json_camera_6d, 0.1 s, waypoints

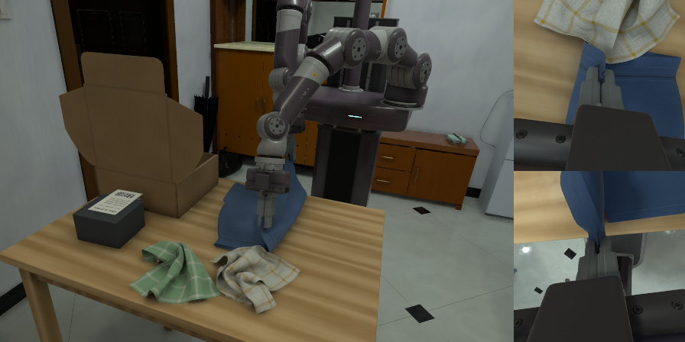R 100 -43 1028, 12 96 27, -93 1 38, 4. L 19 120 809, -8 100 5, -93 -9 34, 6. Base. Camera 510, 4 -91 -41
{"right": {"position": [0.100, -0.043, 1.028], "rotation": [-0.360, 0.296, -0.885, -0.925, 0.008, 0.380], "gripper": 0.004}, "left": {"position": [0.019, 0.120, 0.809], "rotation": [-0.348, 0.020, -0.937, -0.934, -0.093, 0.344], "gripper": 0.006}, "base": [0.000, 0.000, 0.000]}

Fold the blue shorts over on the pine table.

{"right": {"position": [0.081, -0.043, 1.045], "rotation": [-0.341, 0.278, -0.898, -0.928, 0.052, 0.369], "gripper": 0.000}, "left": {"position": [0.005, 0.120, 0.817], "rotation": [-0.345, 0.014, -0.939, -0.935, -0.090, 0.342], "gripper": 0.004}, "base": [0.000, 0.001, 0.000]}
